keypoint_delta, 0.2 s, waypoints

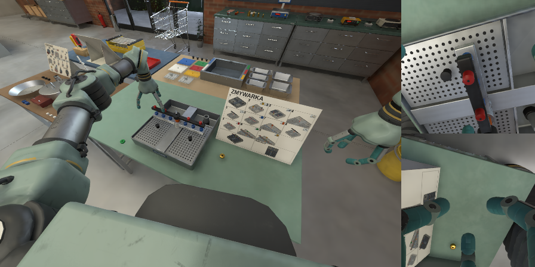R 450 370 225, 0 100 0, -66 0 -75, 48, tips 0 -32 147, 28 16 147, -28 16 147. L -263 478 603, 0 100 0, 19 0 98, 142, tips 0 83 147, 71 -41 147, -71 -41 146. Base. Camera 656, 0 78 63, 100 0 0

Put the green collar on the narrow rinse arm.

R500500500503500504497500497t500500500i500500500m499499500 L498494499497500487501500512t500488500i491506500m510506500 B500500500
